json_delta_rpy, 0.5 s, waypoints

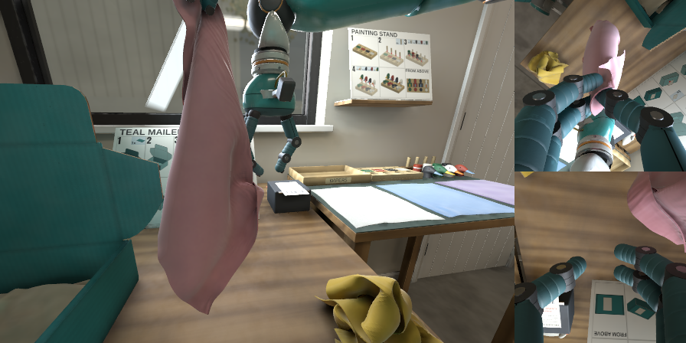R 472 -193 203, -1 0 -100, 15 99 0, 26, tips 0 -22 146, 12 21 147, -12 21 147. L 412 -75 405, 0 1 -100, 88 47 0, 0, tips 0 2 146, 12 -6 147, -12 -5 148. Base. Head -25 15. Camera 190 -39 277, 88 -41 -26, -42 -91 0

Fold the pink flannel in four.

{"right": {"position": {"x": -1.3, "y": -36.8, "z": 10.5}, "rotation": {"roll": -0.4, "pitch": 0.1, "yaw": -18.1}, "grip": 0.20, "thumb": {"thumb_x": 0.0, "thumb_y": -0.6, "thumb_z": 0.1}, "index": {"index_x": 0.0, "index_y": 0.1, "index_z": 0.1}, "middle": {"middle_x": 0.0, "middle_y": -0.2, "middle_z": 0.0}}, "left": {"position": {"x": 0.1, "y": -0.1, "z": 0.0}, "thumb": {"thumb_x": 0.0, "thumb_y": -23.2, "thumb_z": -14.5}, "index": {"index_x": 0.0, "index_y": 18.2, "index_z": -8.9}, "middle": {"middle_x": 0.0, "middle_y": 19.4, "middle_z": -10.9}}, "head": {"pan": 0.1, "tilt": 0.1}}
